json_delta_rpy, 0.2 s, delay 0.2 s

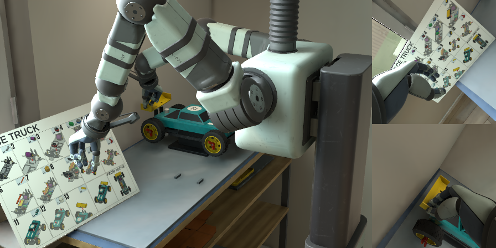R 667 -336 158, 33 1 -94, -5 -100 -3, 0, tips 11 32 104, 18 41 105, 4 42 104, -8 36 47. L 445 259 213, 0 0 -100, -98 18 0, 27, tips 13 -19 105, 20 -59 106, 5 -59 105, -8 -34 55. Base. Camera -378 1216 772, 47 -81 -35, -87 -49 -1

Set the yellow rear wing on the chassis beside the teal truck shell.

{"right": {"position": {"x": 0.7, "y": -0.4, "z": -0.3}, "rotation": {"roll": 0.5, "pitch": 0.0, "yaw": 0.0}}}
